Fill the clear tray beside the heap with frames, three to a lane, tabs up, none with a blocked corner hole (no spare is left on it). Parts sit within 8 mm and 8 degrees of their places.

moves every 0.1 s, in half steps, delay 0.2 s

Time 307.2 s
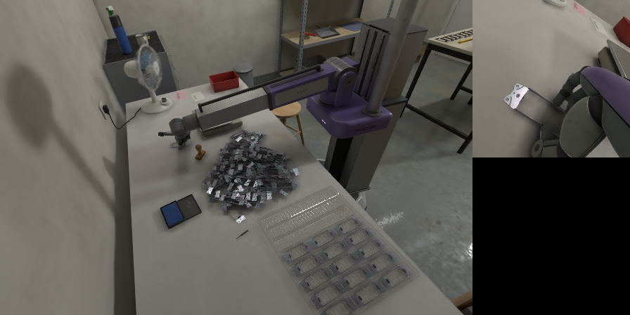C543 R408707505486599499493500600013t517524604i517570605m507534581r492530574l483531565e445654484

R502488502m500499496r500499496l501500496
R502474502m500499496r500499496l501500496
R502448500m500499496r500499496l500500497
R502430500
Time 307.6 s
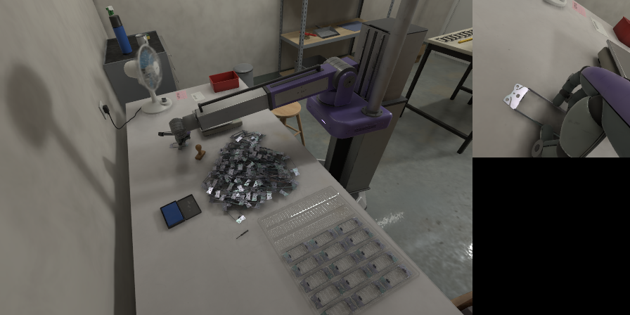C543 R408706506487599499493500600012t517524605i517570605m507532577r492528569l484531560e445654484

R502430500m500500497r500500497
R502446502
R502468502
Rm500501498r500501498
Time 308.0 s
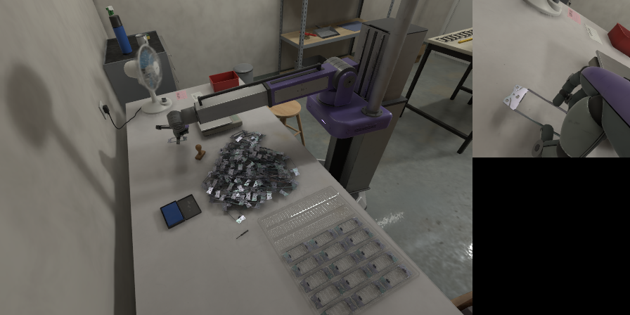C543 R408694505486599499493500600012t517524605i517570605m507532572r492528566l483531557e445642485

hold
hold
R508494483500492500500t501510496i502490496r499501498
R514490462498484498500
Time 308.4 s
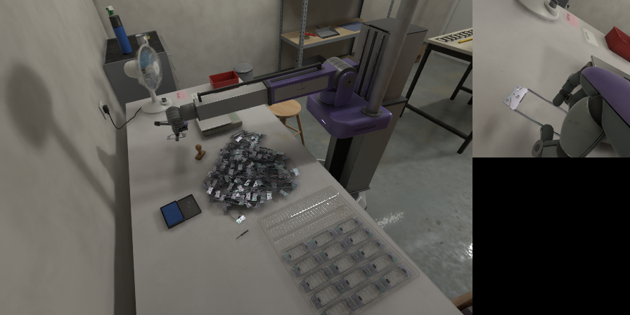C543 R408692506487599499493500600012t517524605i517570605m507533570r492528565l483531557e445641485

R523482429495470493500t501511496i502489496
R532478405492460488500
R542474386490452488500
R548474379488448487500
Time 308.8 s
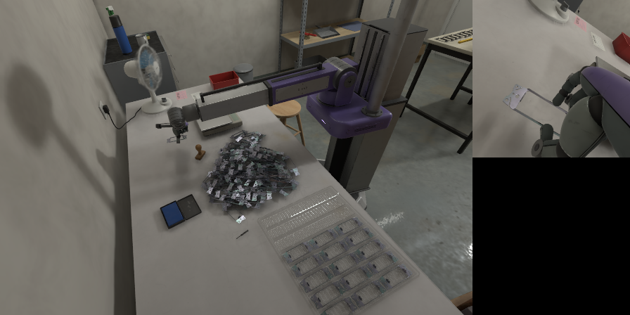C543 R412689494491599495477503597012t518525604i518570605m507533570r492529564l483531557e451638477

R554474379490446488500
R558476379490444488500
R564476381492444488500
R567478383492442490500
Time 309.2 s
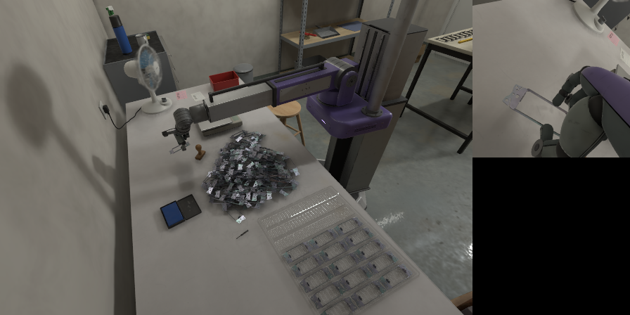C543 R422685470503599488445512583012t518525604i518570606m507533570r492529564l483531557e463632465

R573480387494442491500
R576482389494442491500
R582482391493442492500
R585484395493442492500
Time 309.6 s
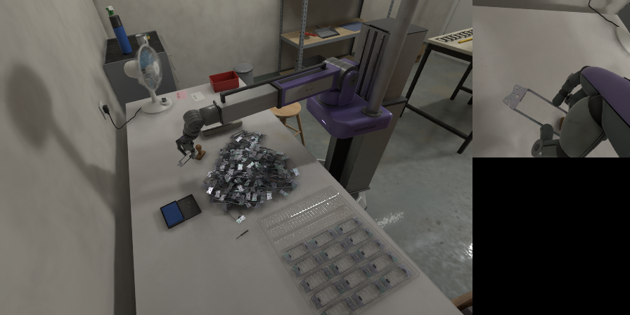C543 R436681447514598488419519556012t518525604i518570606m507533570r492529564l483531557e476627453

R593486399495440495500
R596488402495438495500
R600490405495438497500
R603492407496438497500
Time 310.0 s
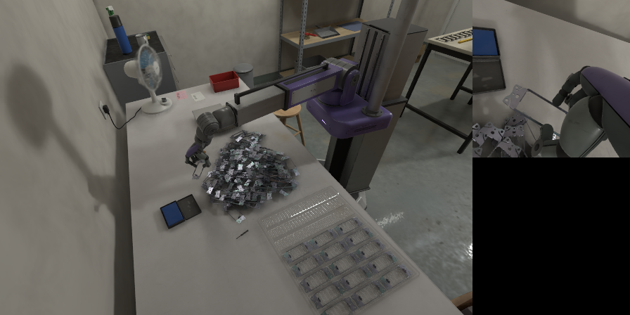C543 R453679427522597493405523520012t518525604i518570606m507533570r492529564l483531557e490625443

R606494414496438499500
R611494417496436499500
R615496422496436501500
R618498425496436501500
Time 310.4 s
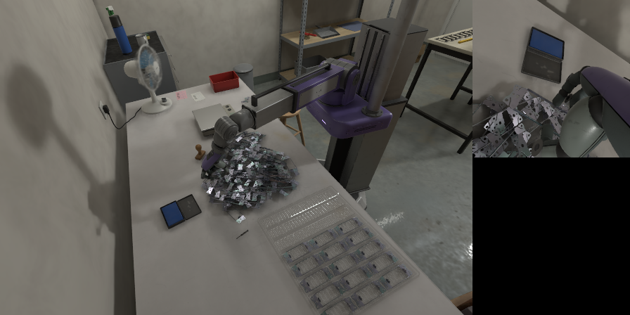C543 R473678410524597501405524479012t518525604i518570606m507533570r492529564l483531557e506624435

R621502431495436503500
R624504436493436505500
R627506441493436505500
R630508446493434505500
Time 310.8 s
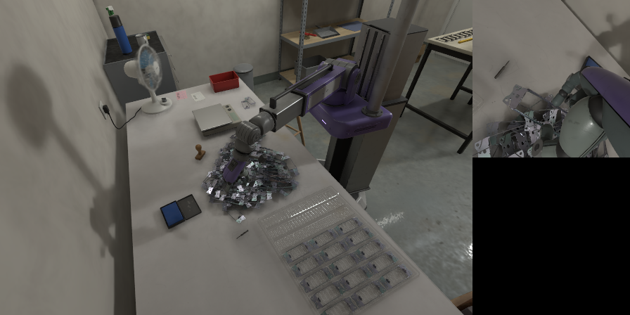C543 R496679396519598508422520441012t518525604i518570606m507533570r492529564l483531557e523625430

R633512450494434507500
R632516456492436509500
R635518463492436509500
R635520469492436509500
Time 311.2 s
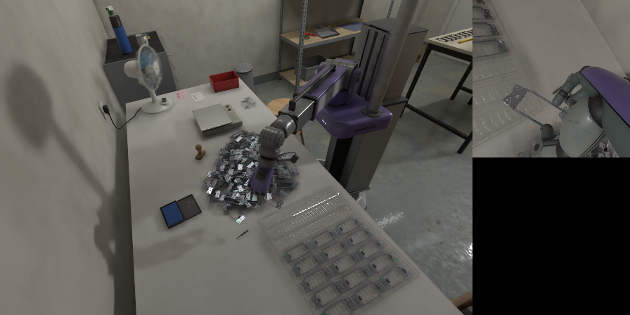C543 R521681386509599511453514413012t518525604i518570606m507533570r492529564l483531557e540628427

R638524476490436510500
R636528484490438510500
R635530492490440510500
R635532498490440510500
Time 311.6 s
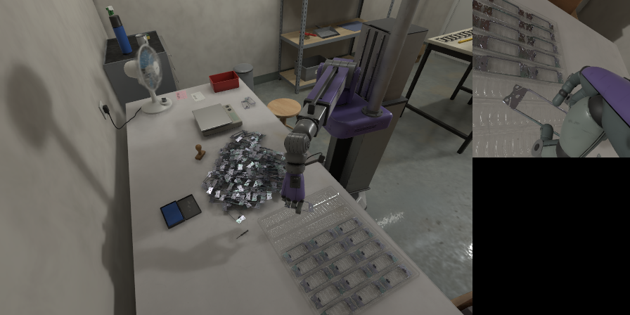C543 R546686380498600507493507401012t518525604i518570606m507533570r492529564l483531557e558633427

R630536503490442510500
R623536508490446508500
R594528510491458504500
R566520508493470503500
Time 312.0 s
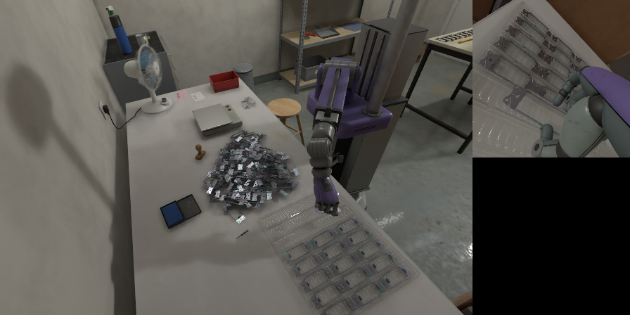C543 R568691379489599500526502403012t518525604i518570606m507533570r492529564l483531557e570638428

R534510505
hold
hold
hold
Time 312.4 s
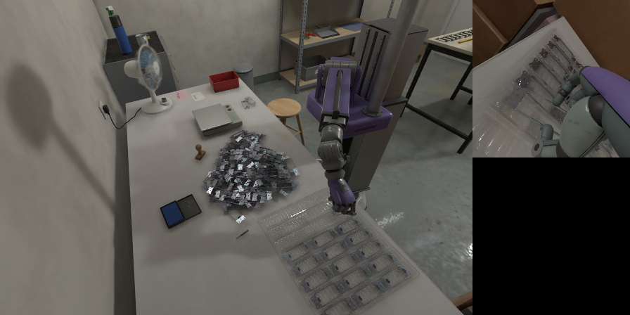C543 R580695380487599494542500409012t518525604i518570606m507533570r492529564l483531557e579642430

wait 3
R497500504
hold
hold
Rt500510497i502488495
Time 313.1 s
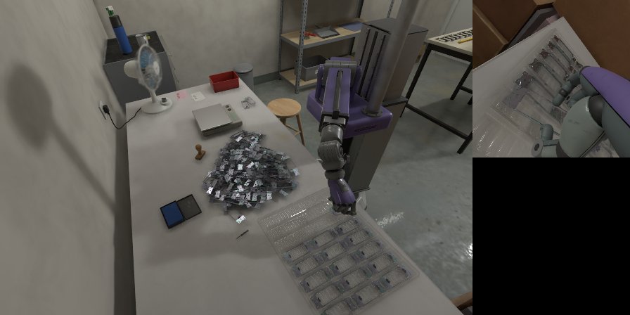C543 R579695380488599494542500409012t518525604i518570606m507533570r492529564l483531557e578642430

hold
hold
R500506500500498500500
R500518500498498498500
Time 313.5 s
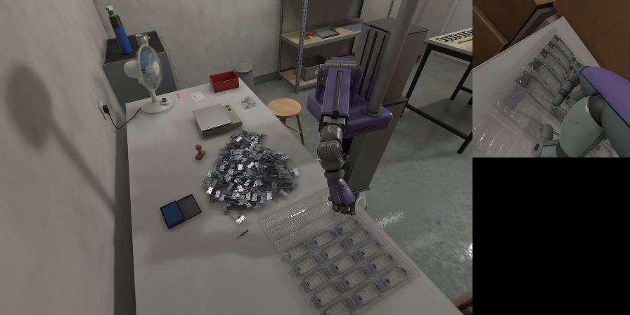C543 R579695380488599494542500409012t518524605i518570606m507533570r492529564l483531557e578642430

R500528500
R498532502499498496500
R498526502
R498518502
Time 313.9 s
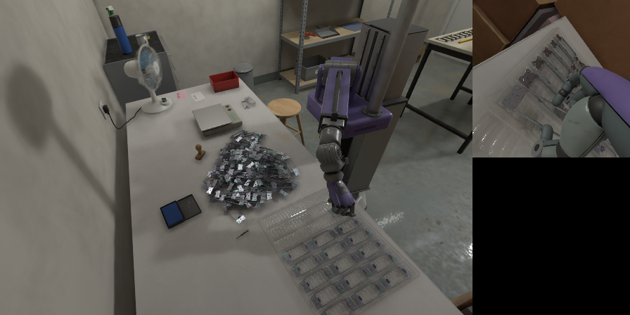C543 R579698380489599494543499410012t518524605i518569606m507533570r492529564l483531557e578645430

R498508502
hold
hold
hold
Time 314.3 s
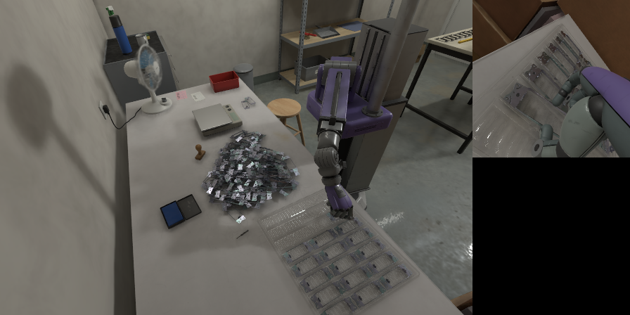C543 R579703380490599493544498410012t518524605i518570606m507533570r492529564l483531557e577648430

Rt500506498i501494497r500500499
R500496502t499500500i500501500r500500501
Rt500499500r499500500
R500494502i500501500r500500499
Rt500498500i500502500m500500503r500500502l500500502
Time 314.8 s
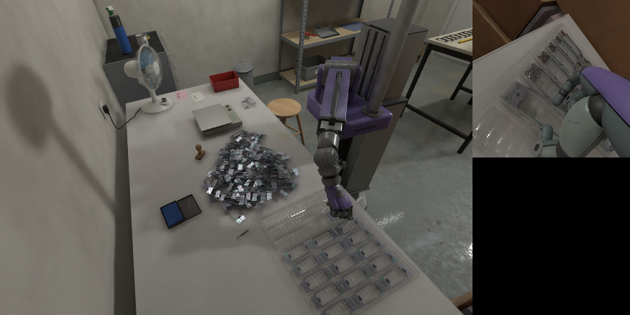C543 R579702380490599493544498410012t517524605i518570605m507533570r492529565l483531557e577648430

R500494500t499496501i499505500m500501508r500500505
R500486500t499496501i499506500m500502509r499502509l500500509
R498474502500502500500m500502509l500500505
R485460501500504500500m499502508r500501504l500500506
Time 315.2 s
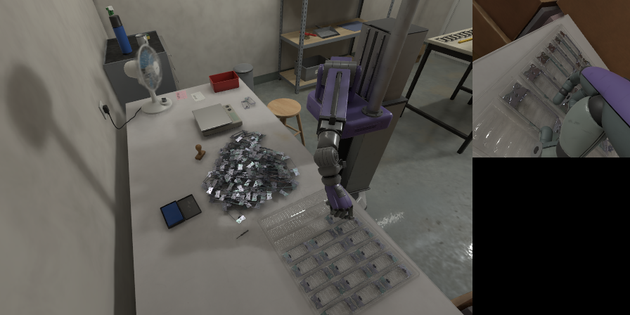C543 R579701379490599493544498410019t517520606i517575606m507533577r492529570l483531560e577647430

R465450499503508496500m499502507r500501503l500500505
R432448494504516493500r500501503
R404454492506524491500m500501503r500501503
R382462496506530489500l500501502
